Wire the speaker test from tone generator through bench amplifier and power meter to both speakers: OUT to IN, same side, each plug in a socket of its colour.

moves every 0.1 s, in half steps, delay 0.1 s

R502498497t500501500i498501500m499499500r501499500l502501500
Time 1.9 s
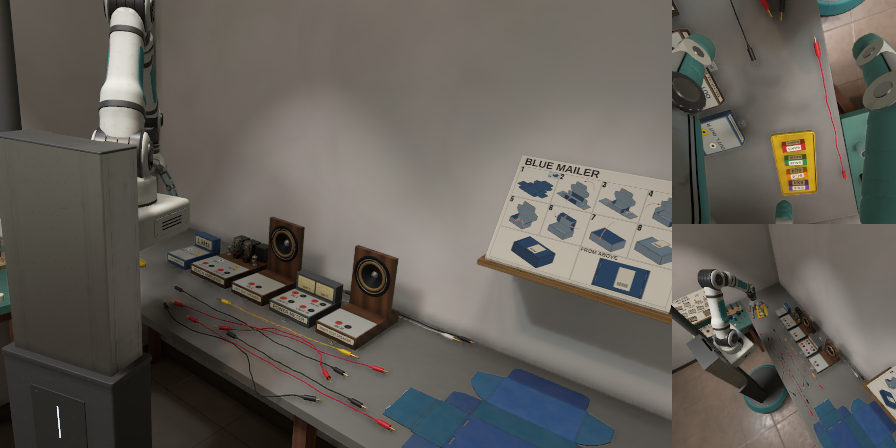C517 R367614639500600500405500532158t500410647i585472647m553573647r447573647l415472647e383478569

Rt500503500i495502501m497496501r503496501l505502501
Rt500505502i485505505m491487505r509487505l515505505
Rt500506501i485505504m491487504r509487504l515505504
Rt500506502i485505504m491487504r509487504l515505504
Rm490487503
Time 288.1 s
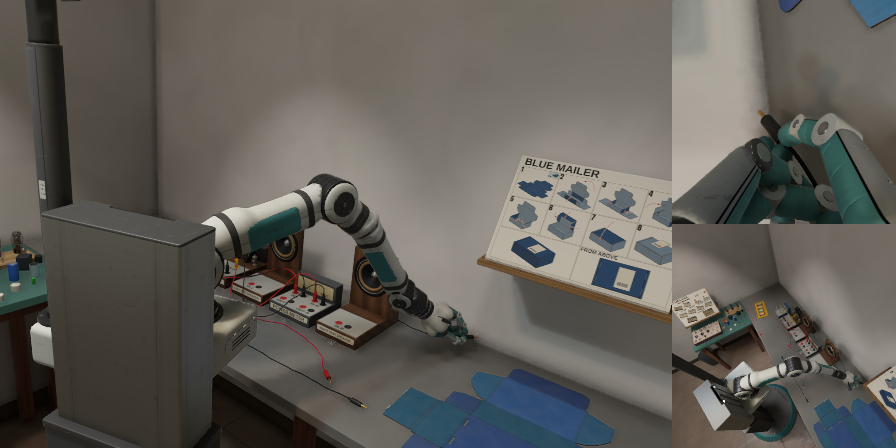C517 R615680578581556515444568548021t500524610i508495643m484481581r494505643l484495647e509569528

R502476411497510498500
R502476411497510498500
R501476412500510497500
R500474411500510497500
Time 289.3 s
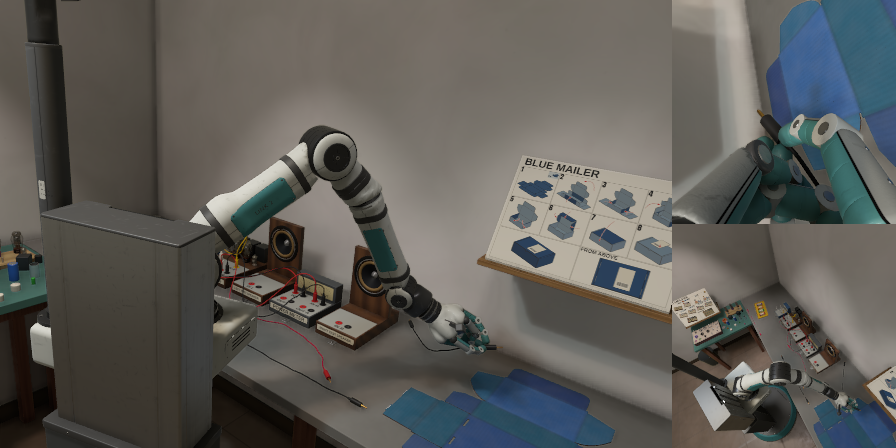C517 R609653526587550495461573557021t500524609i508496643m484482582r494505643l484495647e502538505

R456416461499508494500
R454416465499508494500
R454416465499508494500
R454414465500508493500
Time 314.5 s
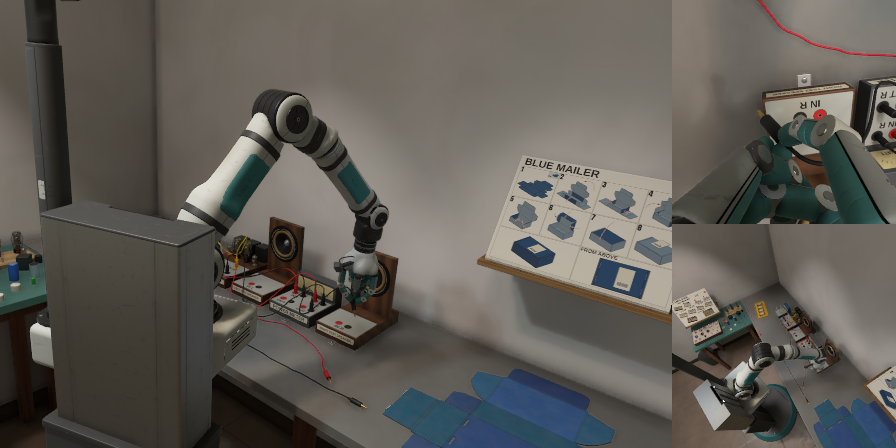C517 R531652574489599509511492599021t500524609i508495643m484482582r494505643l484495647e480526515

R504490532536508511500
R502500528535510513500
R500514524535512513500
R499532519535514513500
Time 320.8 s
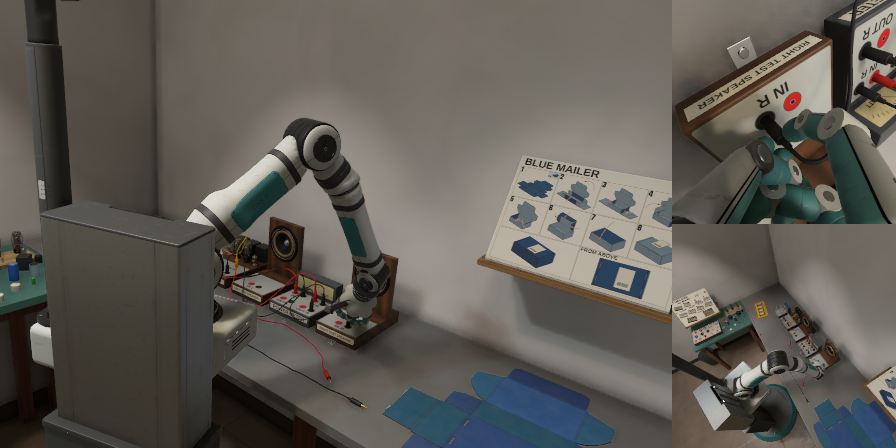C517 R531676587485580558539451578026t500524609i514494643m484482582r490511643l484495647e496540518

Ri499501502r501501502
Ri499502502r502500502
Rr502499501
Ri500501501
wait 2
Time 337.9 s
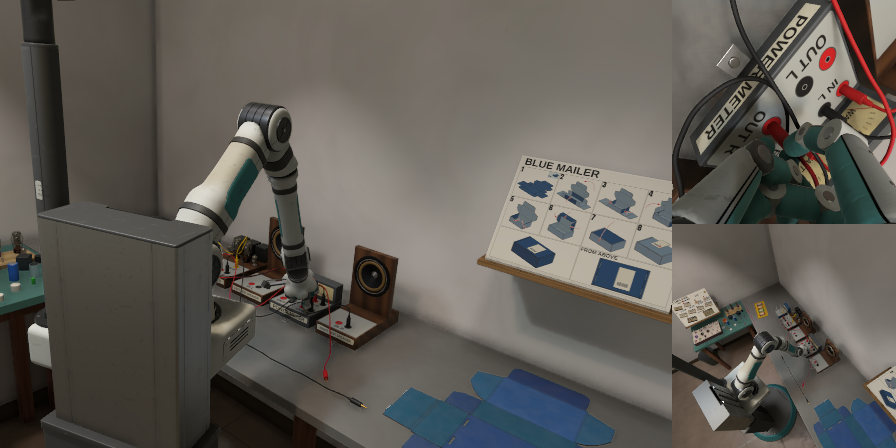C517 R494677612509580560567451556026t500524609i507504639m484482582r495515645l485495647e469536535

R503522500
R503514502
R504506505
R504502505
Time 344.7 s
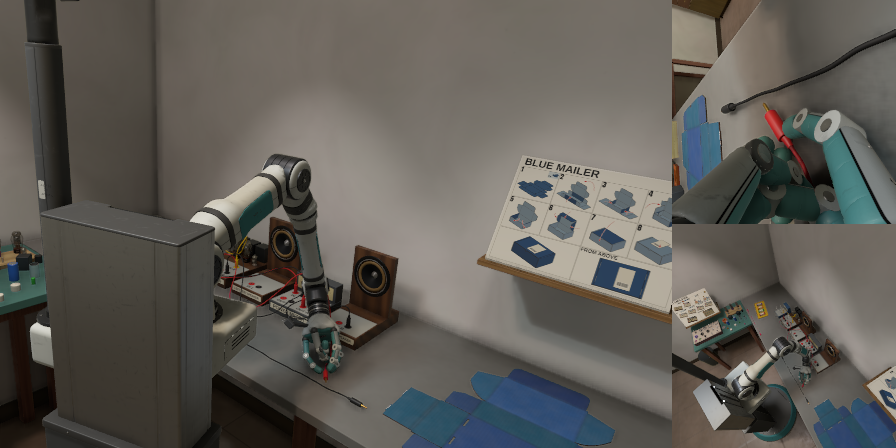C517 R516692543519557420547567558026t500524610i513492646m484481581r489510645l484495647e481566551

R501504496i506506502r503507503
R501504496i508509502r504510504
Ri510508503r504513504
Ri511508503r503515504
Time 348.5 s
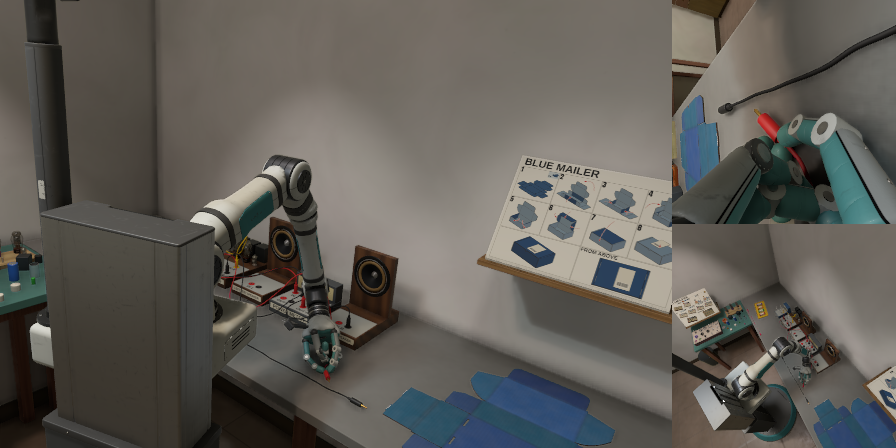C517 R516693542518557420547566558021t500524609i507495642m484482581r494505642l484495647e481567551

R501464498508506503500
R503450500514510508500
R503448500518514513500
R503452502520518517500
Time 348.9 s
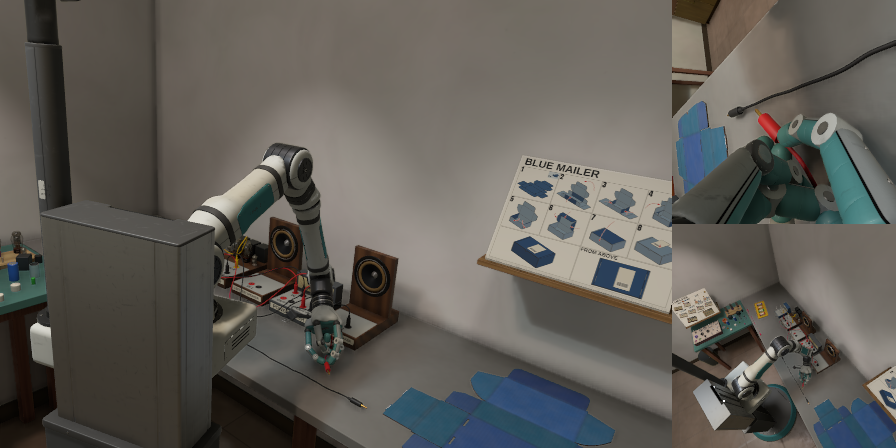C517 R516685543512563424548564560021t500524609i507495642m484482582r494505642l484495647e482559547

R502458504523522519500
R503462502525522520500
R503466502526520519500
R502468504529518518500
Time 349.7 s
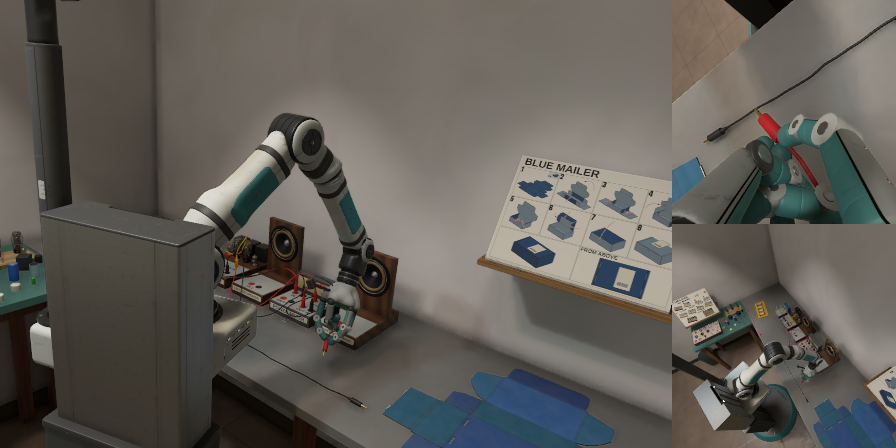C517 R516670546474586456551551570021t500524609i507495642m484482582r494505642l484495647e487539527

R501470508532516513500
R503474510533516512500
R503474512533516509500
R504476515534514507500
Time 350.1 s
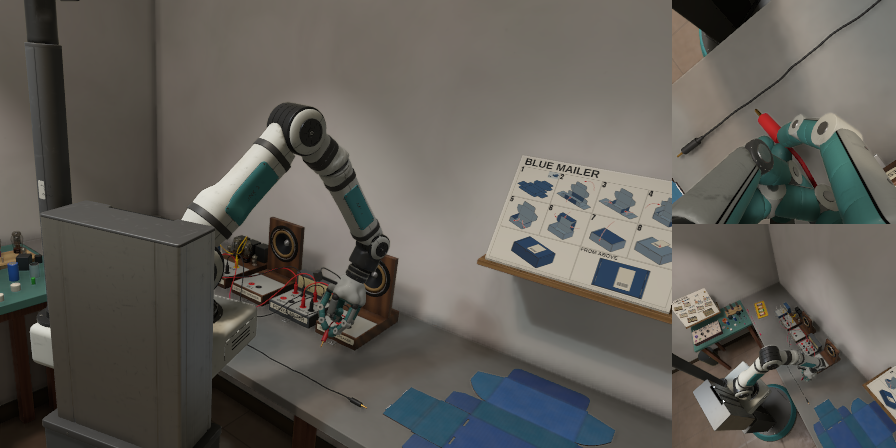C517 R516664549461591485556536574021t500524610i507495642m484481581r494505642l484495647e487531515

R503478520535514506500
R504478522535514506500
R504478525535514503500
R505482528534514500500
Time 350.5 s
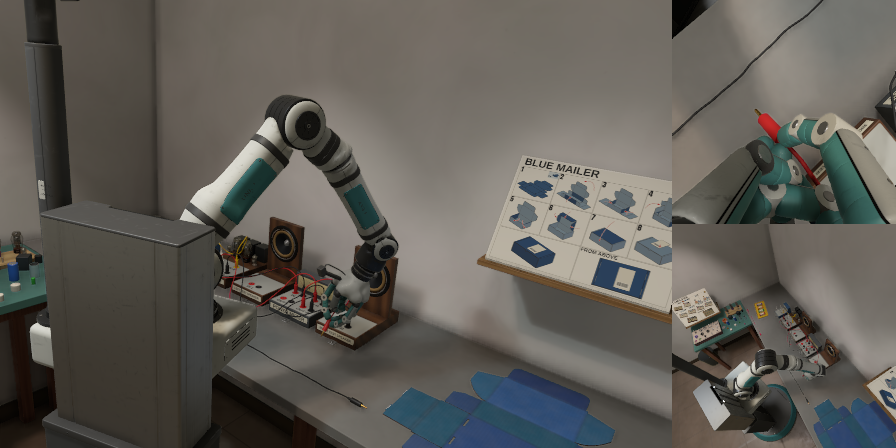C517 R517659555458590513563519575021t500524609i507495642m484482582r494505642l484495647e487528508

R507482532537514497500
R506482533536512494500
R506482539535512493500
R506484543534514490500
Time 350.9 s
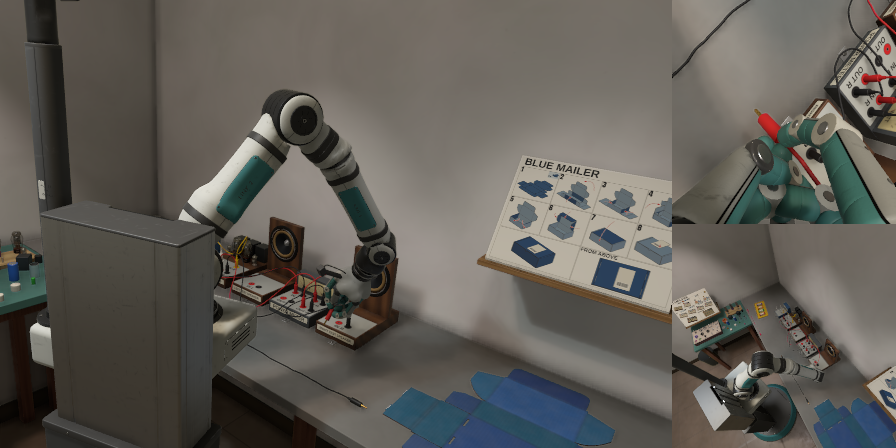C517 R519655564464584540570497571021t500524609i507495642m484482581r494505642l484495647e485525505

R505484548534514487500
R507482552533512484500
R508482555530512479500
R508484557527512475500
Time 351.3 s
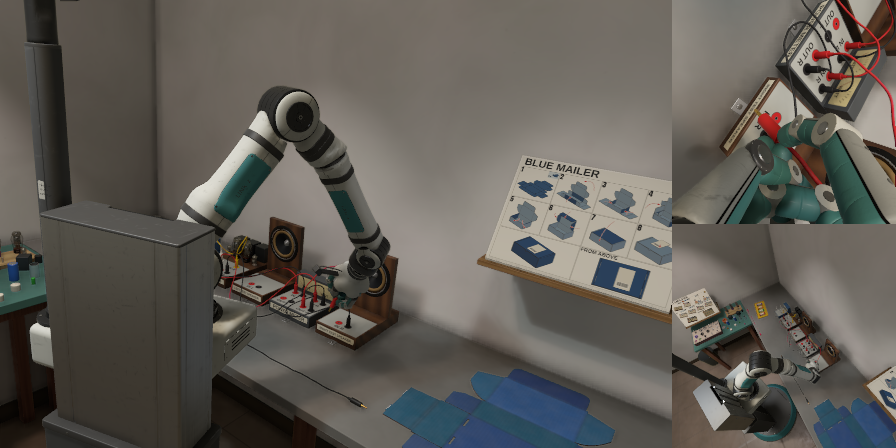C517 R521652575475577559575476562021t500524609i507495642m484482582r494505642l484495647e484524504

R508492557524514473500
R505506555517516473500
R501528543509516474500
R500548532500514476500
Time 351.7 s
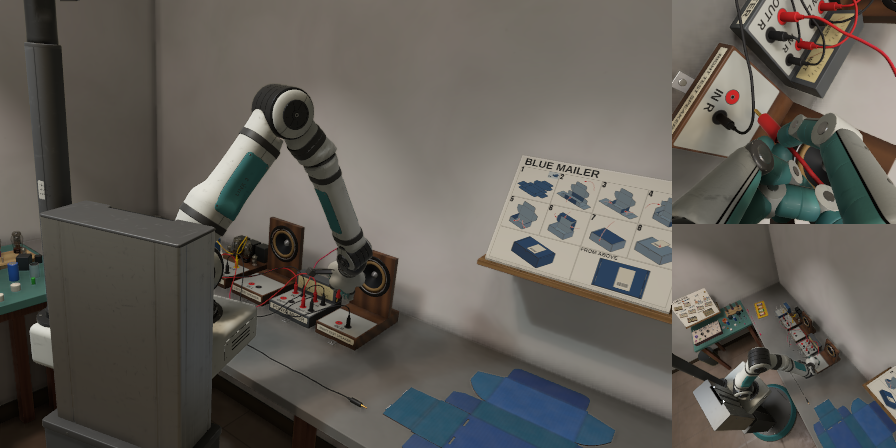C517 R523652587497570572573453549021t500524609i507495642m484482581r494505642l484495647e481523507

R498558520495514479500
R497558515492512484500
R497544508491508489500
R498528503493506493500
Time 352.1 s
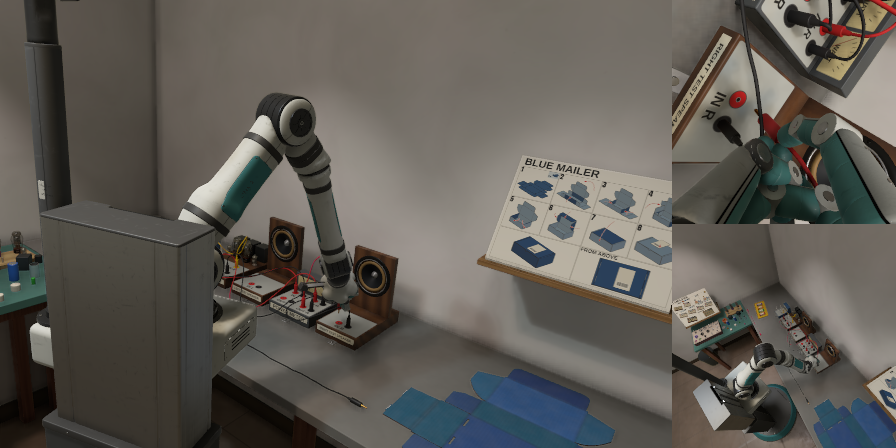C517 R523666592514573567570445545021t500524609i507495642m484482582r494505642l485495647e482529517

R498514499
hold
hold
hold
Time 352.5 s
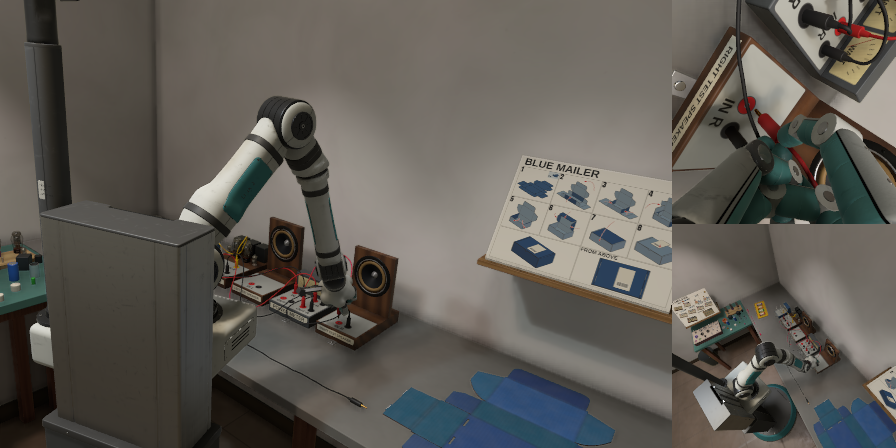C517 R523668592516573566570445545021t500524609i507495642m484482582r494505642l485495647e482530519

hold
hold
hold
hold
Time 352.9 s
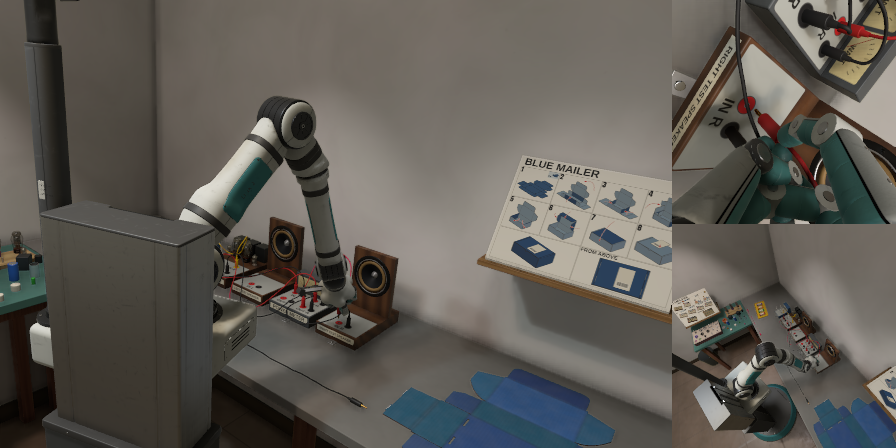C517 R523668592516573566570445545021t500524610i507495642m484481581r494505642l485495647e482530519

hold
hold
R498506499493500500500
R498512499484500501500
R500512500
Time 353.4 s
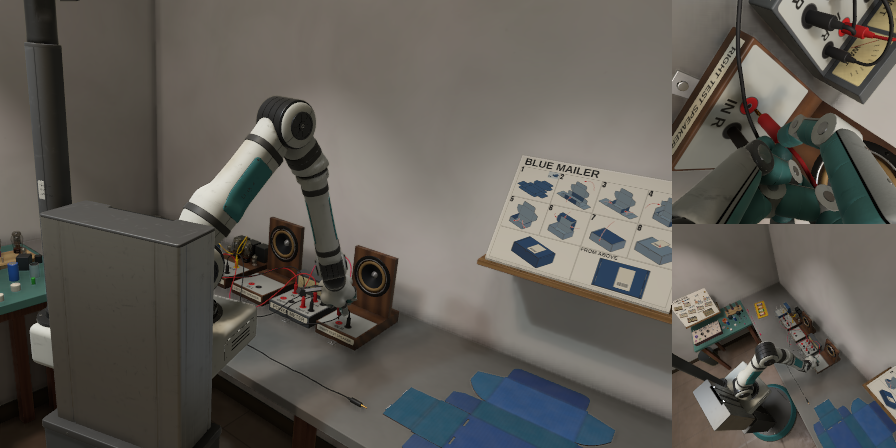C517 R523669592516576563570446547021t500524609i507495642m484482582r494505642l485495647e482530519

R503508502
R506508502
R506508502
R503506500
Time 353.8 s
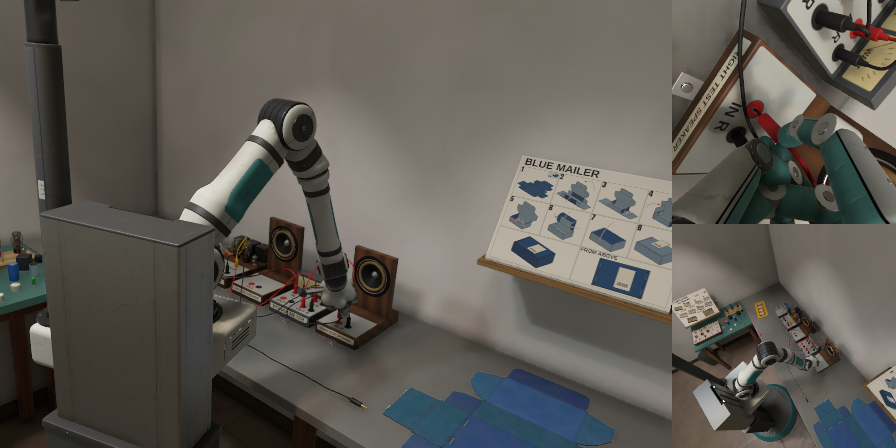C517 R524671593515578561570448549021t500524610i507495642m484481581r494505642l485495647e482531521

R500502497
hold
hold
hold
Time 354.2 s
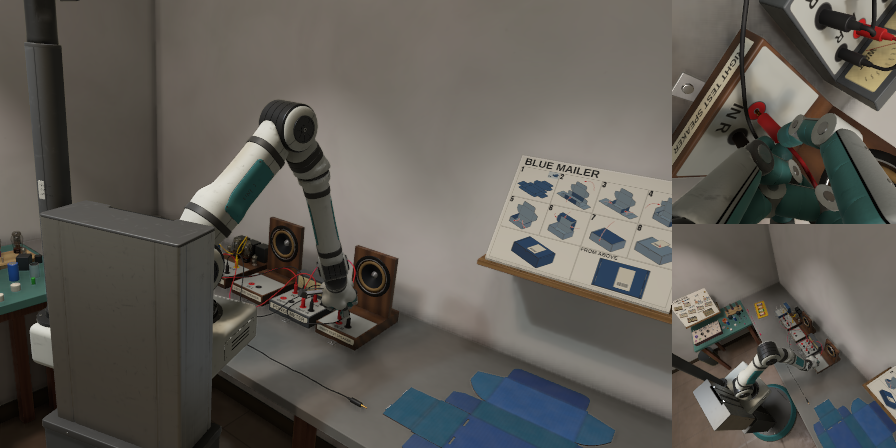C517 R524672593515578561570448549021t500524609i507495642m484482582r494505642l485495647e483532521

hold
R500502500
R498506499
R500512497
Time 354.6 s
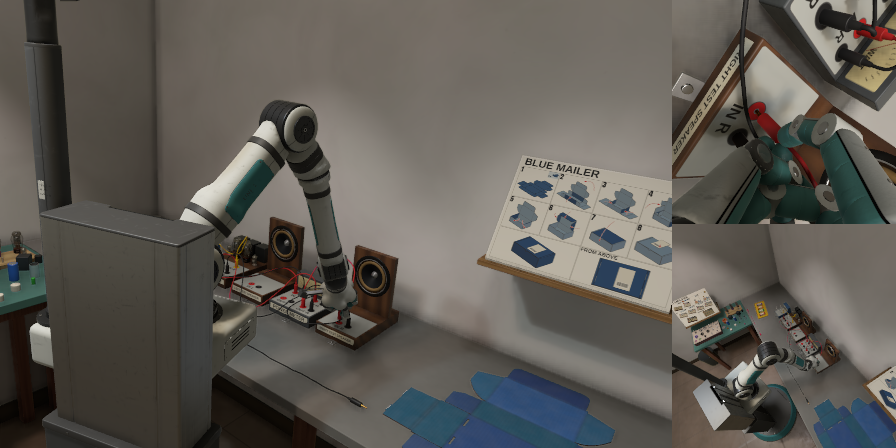C517 R524672593515578561570448549021t500524610i508495642m484481581r494505642l485495647e483532521

R500516497
R499518494
R499520494
R499524492
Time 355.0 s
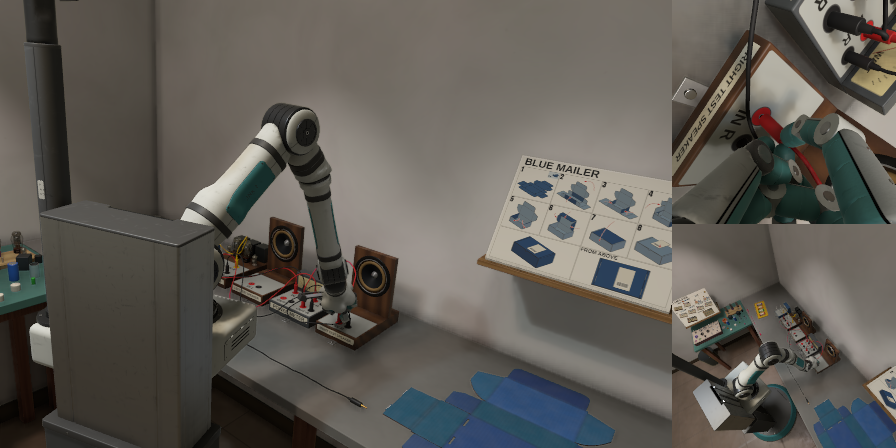C517 R524675592516577561570448548021t500524609i510497643m484482582r497507642l485495647e484534523

R499526492
R497528493
R497528493
R497528493
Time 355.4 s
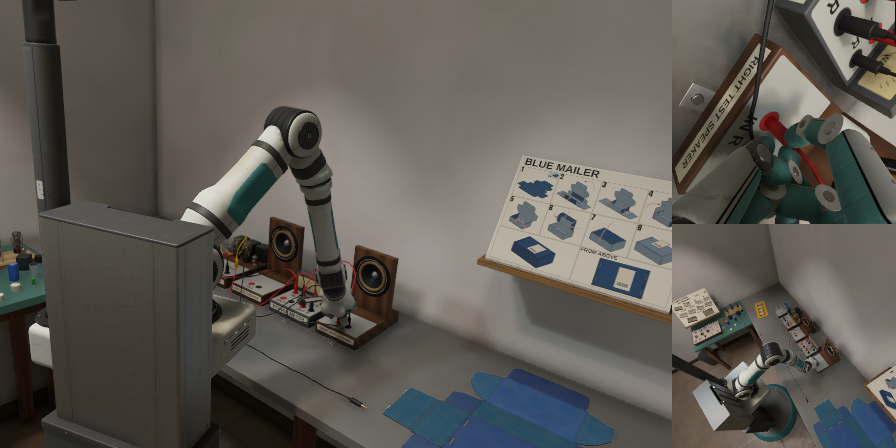C517 R524677591516577562570447548023t500524609i512500643m484482581r499511642l485495647e486536524

R499528494496500502500
hold
R500526497
hold
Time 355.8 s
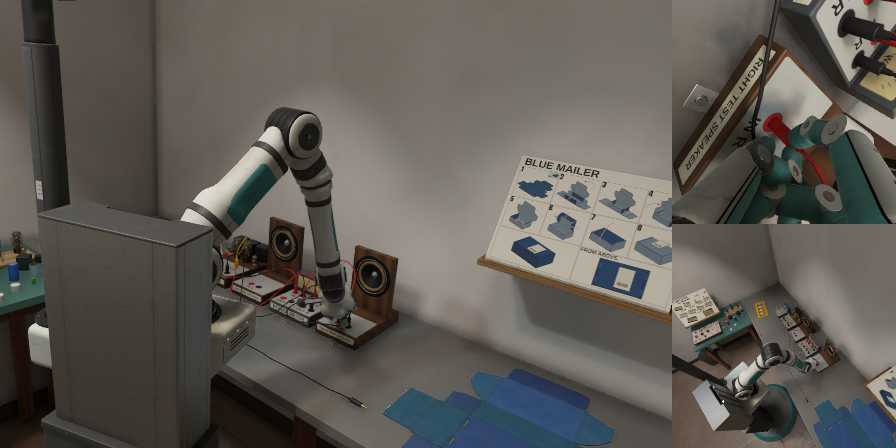C517 R524677591516577562569446548024t500524609i513502643m484482582r500512643l485495647e486536524

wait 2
R498522499
R500518500
R500510503
R501502506
R501498506
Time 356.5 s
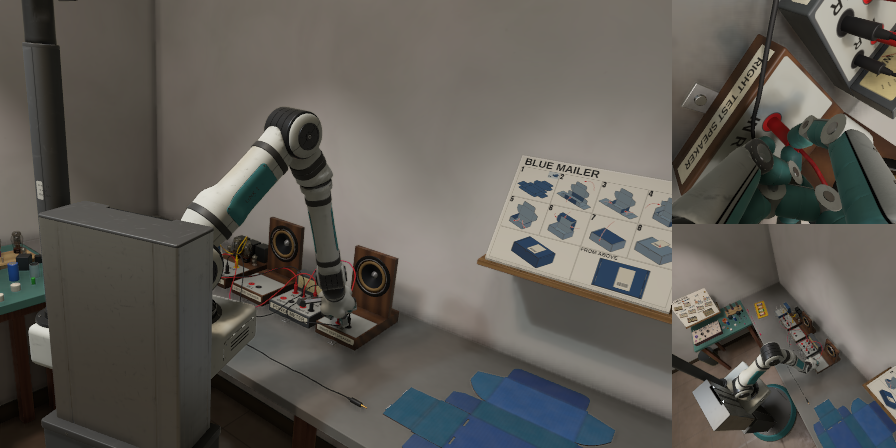C517 R524677591516577562570447548023t500524610i512500643m484481581r498510642l485495647e485535523

R501494506
R500494503
R500494500i489507492r508491493
hold
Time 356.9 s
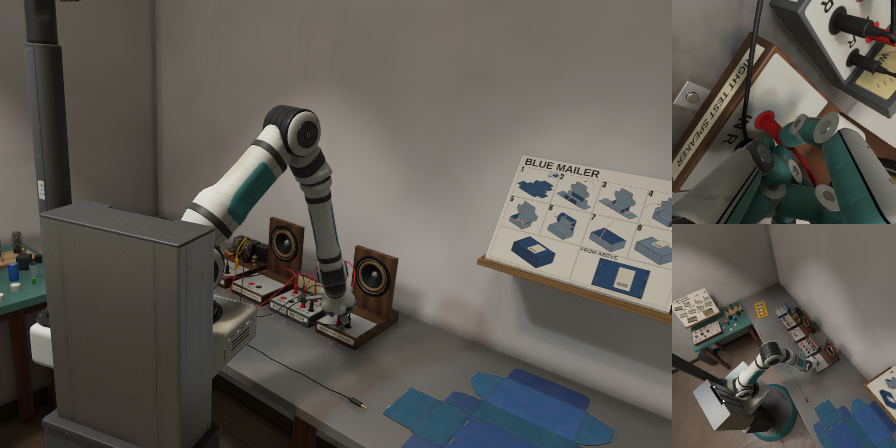C517 R524676593515578561570448549021t500524609i509496642m484482582r495506642l485495647e485535523

Rr509493493
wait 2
Ri506498501r496505501
Ri506498500r496505500
Rr496505500
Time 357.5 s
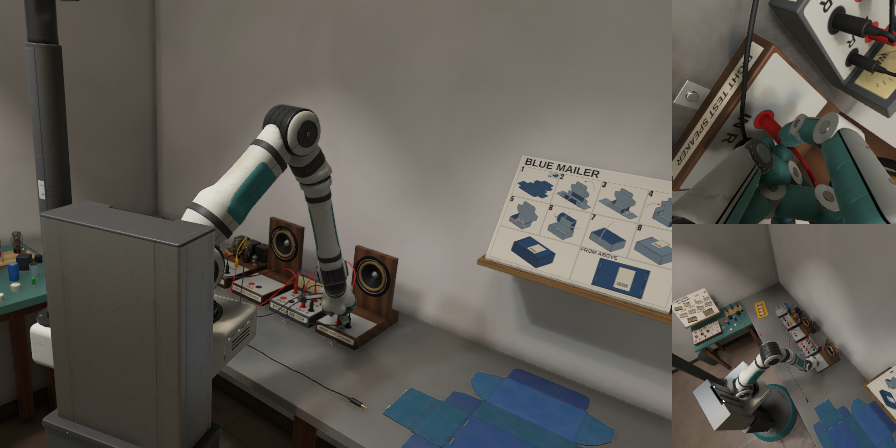C517 R524675593515578561570448549022t500524609i510495642m484482581r494507642l485495647e484534523

Ri506498500r495505500
Ri506498501r494506502
Rr496504502
Ri502499501l500500499
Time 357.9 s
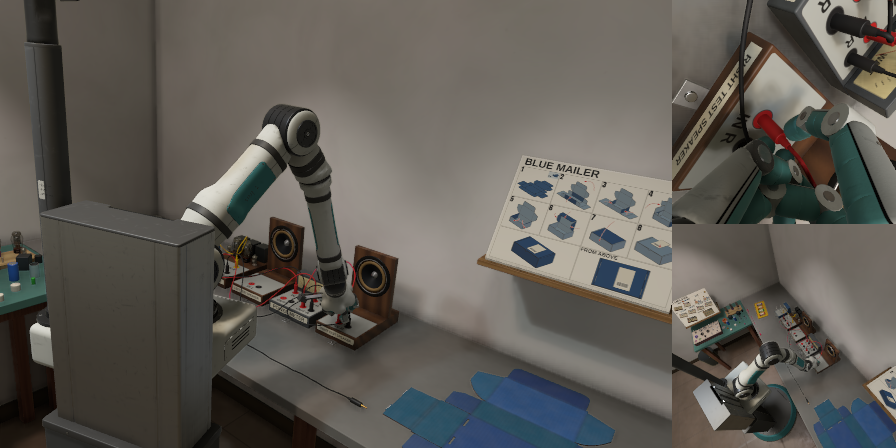C517 R524675593515578561570448549025t500524609i516493642m484482582r492512641l485495647e484534523

hold
hold
R498494489l500500501
R495490479500502503500
R488482469501508508500i499501501r498499502
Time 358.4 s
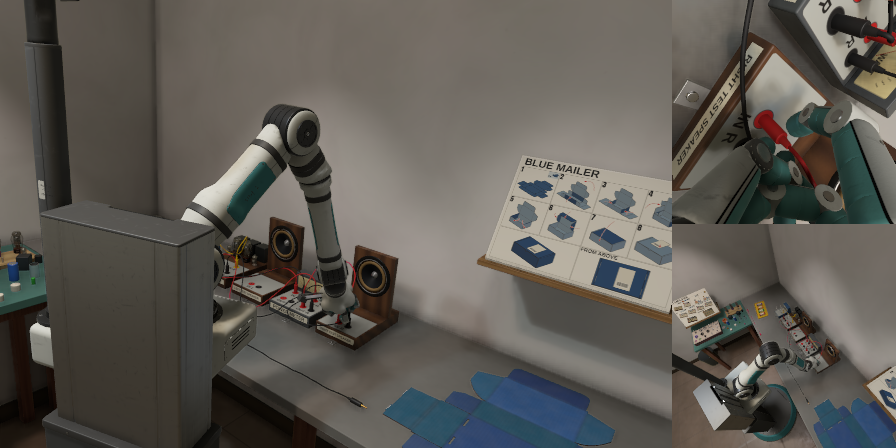C517 R524675592515578561570448549027t500524609i518492643m484482581r492514643l485495647e484533522

R482476460500514514500i497502501r499498502
R475472460500518520500i496503501
R470474463503522527500i497503501r501499502
R466476468503524530500i499502502r500500502
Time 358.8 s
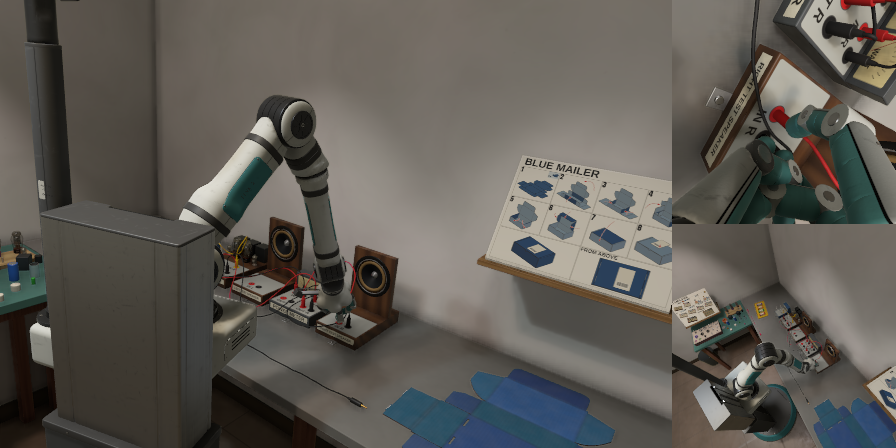C517 R520671585513579560579455542027t500524609i516493644m484482582r490513645l485495647e481529517

R467476471503524530500
R465478473501522530500
R466480476501522530500
R465482477502522531500
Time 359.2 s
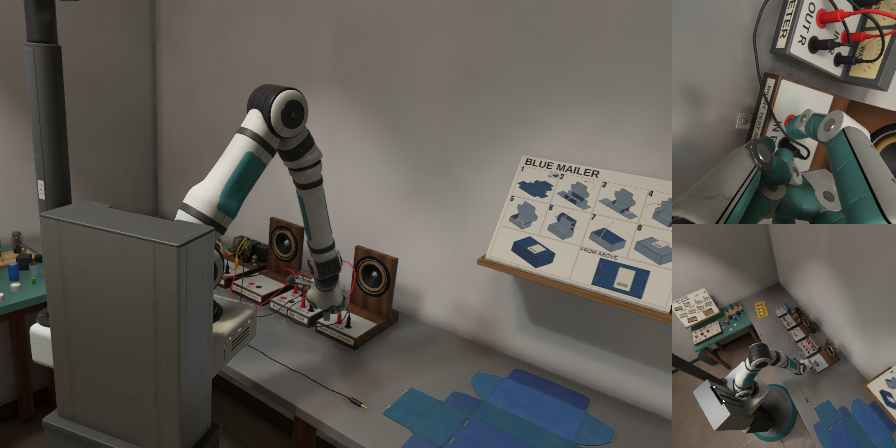C517 R512666578506580559593474526027t500524610i515495646m484481581r490513647l485495647e477523511

R464484479501522533500
R464486482500522532500
R463488483500520532500
R460490486498520533500
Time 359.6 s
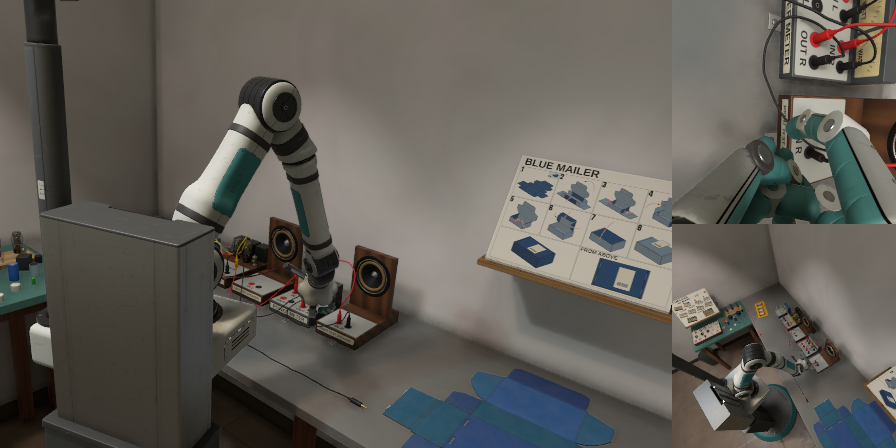C517 R505662574497580560600496509027t500524609i515495646m484482582r490513647l485495647e474520507

R459490488497520535500
R458492490496518534500
R458494490496518534500
R459496493496518534500
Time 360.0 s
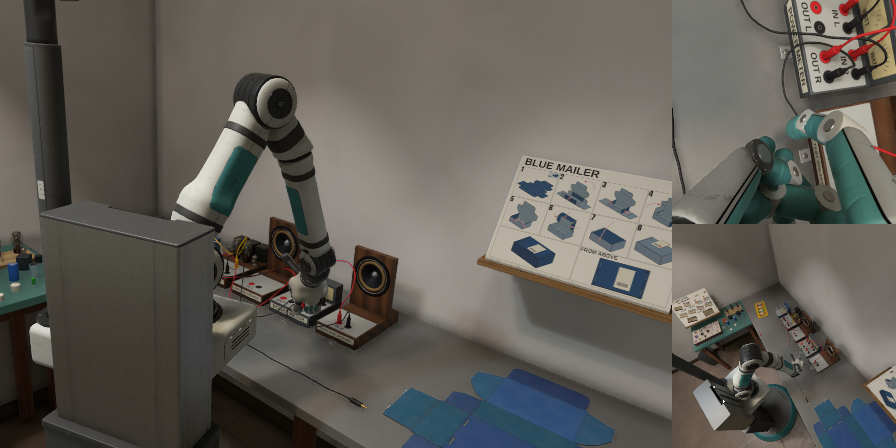C517 R494660572485579559597524492027t500524610i515495646m484481581r490513647l485495647e472519505

R459498495494518533500
R459498495493516534500
R459500495493516534500
R462502498491516533500
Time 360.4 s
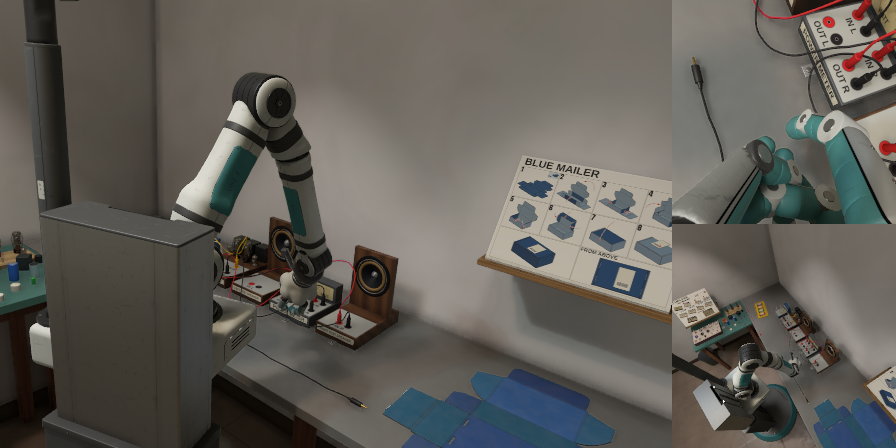C517 R486660571474577558588544480027t500524609i515495646m484482582r490513647l485495647e472519506

R464506499490514535500
R466508500488514533500
R468510500487514532500
R470514501487514532500
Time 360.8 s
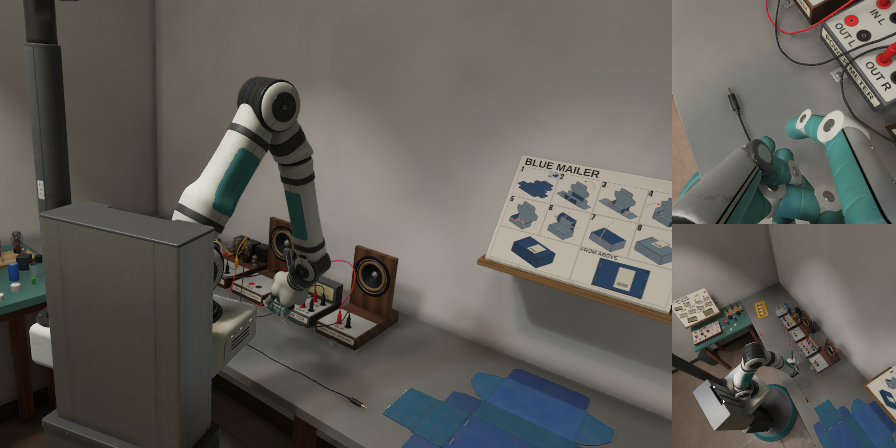C517 R478661571462574556571562467027t500524609i515495646m484482581r490513647l485495647e474521509

R473516500487514532500
R476520503484514533500
R480526503484514533500
R484530506482514532500
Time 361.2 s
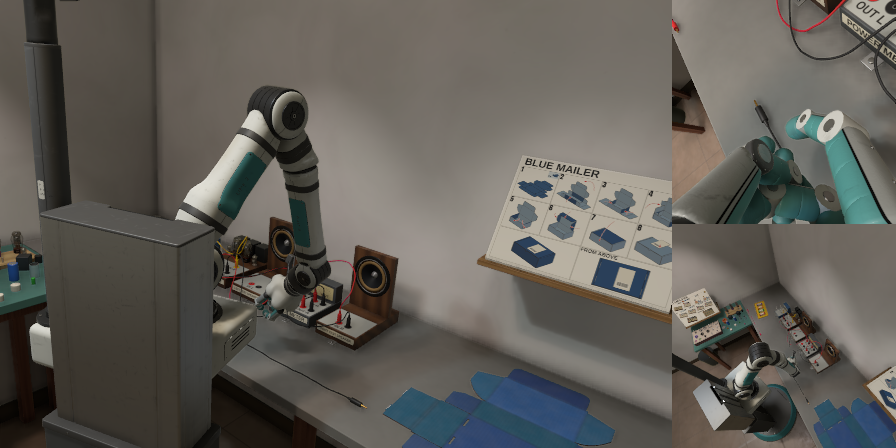C517 R471666571449568552547573450027t500524609i515495646m484482582r490513647l485495647e480528516

R487532505481514530500
R489536509482512529500
R491538509482512529500
R490538507480512528500
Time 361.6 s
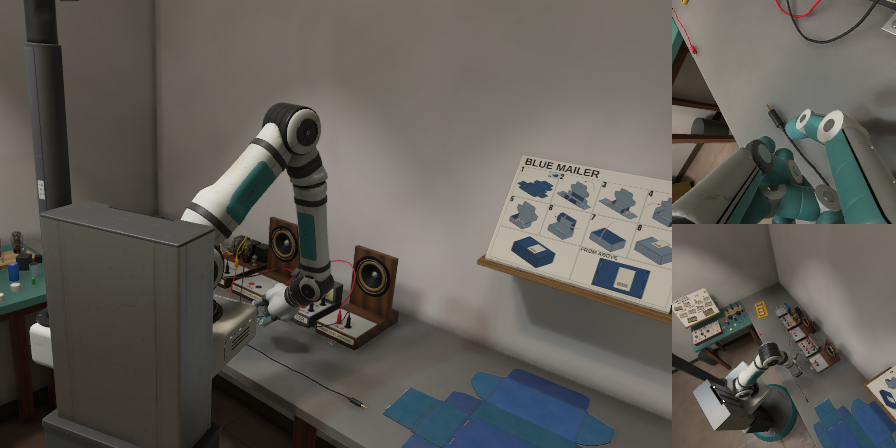C517 R468672573440563549527574438027t500524609i515495646m484482582r490513647l485495647e486535522

R491536506481512526500
R494528505486508520500
R496518502492504511500
R497508500495502504500
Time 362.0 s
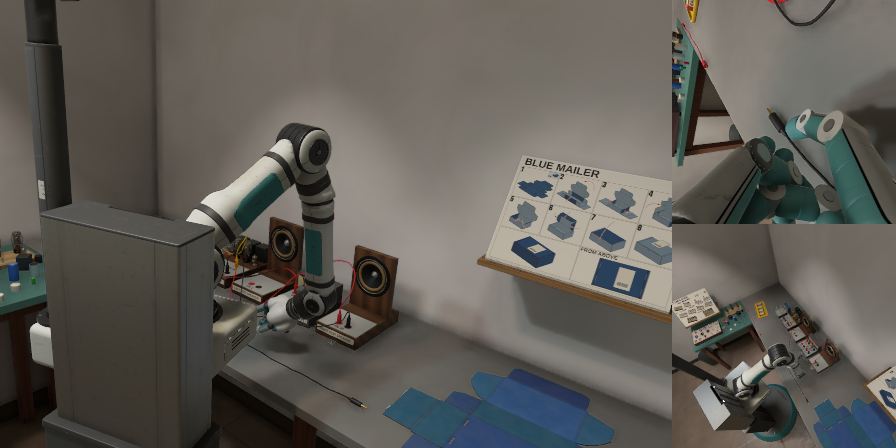C517 R466680575432557546508568427027t500524609i515495646m484482581r490513647l485495647e492546529

hold
R500498500500500500500
hold
R498498499
R488502496500504500500
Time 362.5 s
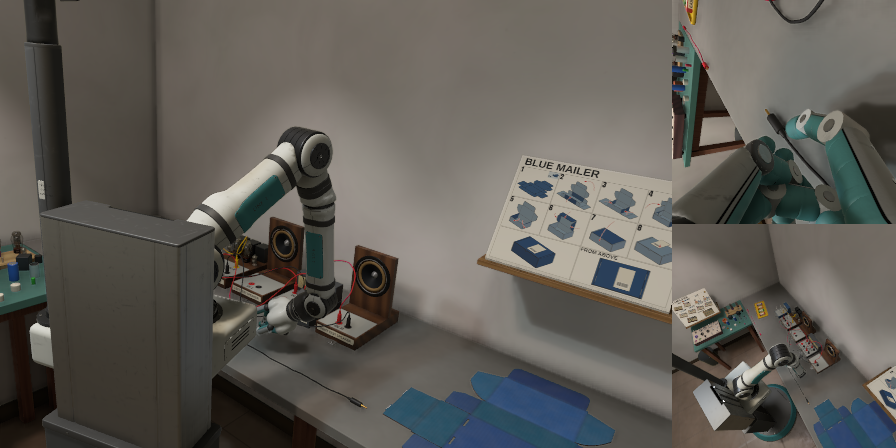C517 R466681575431557545506566426027t500524609i515495646m484482581r490513647l485495647e492546530

R473508496500506500500
R457518494502508501500
R446524493502512501500
R449526493500512500500
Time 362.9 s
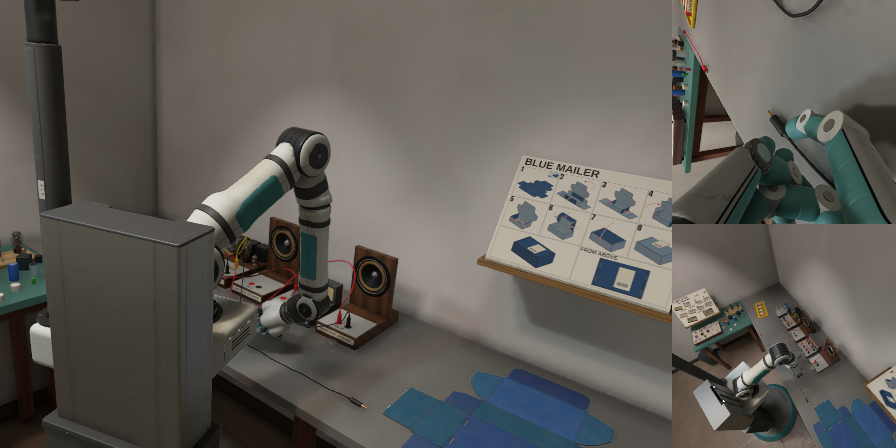C517 R460683575433557548503567426027t500524610i515495646m484481581r490513647l485495647e491548532

R457526494500510500500
R472526497
R487524498
R496518499
